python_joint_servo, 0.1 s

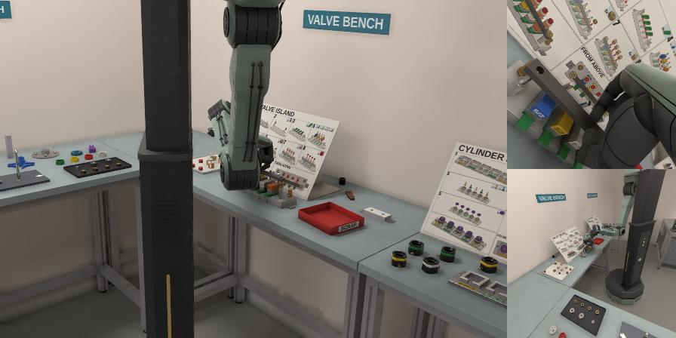R joints -96 9 103 -45 -101 42, 179 458 92, 23 -24 -94, 82 56 5, 5, tips 22 39 128, 24 71 130, 8 54 76, -14 52 67. Torso joints 697. Base. Camera -63 -1244 666, 12 94 -31, 99 -12 3
arm.servo_j([-1.673, 0.155, 1.803, -0.778, -1.771, 0.731])
arm.gripper.move(0.005)
arm.move_thumb(0.022, 0.039, 0.128)
arm.move_index(0.024, 0.071, 0.130)
arm.move_middle(0.008, 0.054, 0.076)
arm.move_ring(-0.014, 0.052, 0.067)
torso.move(0.697)
base.move(0.000, 0.000, 0.000)

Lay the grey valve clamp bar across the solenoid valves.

arm.servo_j([-1.669, 0.158, 1.796, -0.771, -1.766, 0.721])
arm.gripper.move(0.000)
arm.move_thumb(0.023, 0.046, 0.125)
arm.move_index(0.025, 0.063, 0.126)
arm.move_middle(0.008, 0.053, 0.076)
arm.move_ring(-0.014, 0.051, 0.067)
